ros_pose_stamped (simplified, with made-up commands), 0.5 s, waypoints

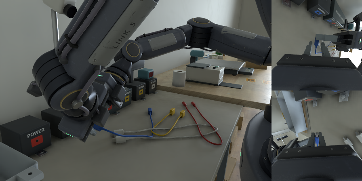R 516 239 84, 1 70 -71, 0 -71 -70, 13. L 487 260 96, 34 -66 -67, 0 -71 71, 30. Base. Camera 163 616 322, 49 -82 -29, -85 -52 2
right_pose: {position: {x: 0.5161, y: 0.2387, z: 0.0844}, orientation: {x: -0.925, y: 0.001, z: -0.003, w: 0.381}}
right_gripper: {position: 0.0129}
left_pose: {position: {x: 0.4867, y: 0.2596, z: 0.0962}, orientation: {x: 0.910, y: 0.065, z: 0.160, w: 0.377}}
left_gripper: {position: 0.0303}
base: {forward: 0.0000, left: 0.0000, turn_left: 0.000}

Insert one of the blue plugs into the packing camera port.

right_pose: {position: {x: 0.5160, y: 0.2376, z: 0.0853}, orientation: {x: -0.925, y: 0.001, z: -0.003, w: 0.381}}
right_gripper: {position: 0.0003}
left_pose: {position: {x: 0.4929, y: 0.2455, z: 0.0824}, orientation: {x: 0.911, y: 0.063, z: 0.160, w: 0.375}}
base: {forward: -0.0004, left: 0.0002, turn_left: 0.000}
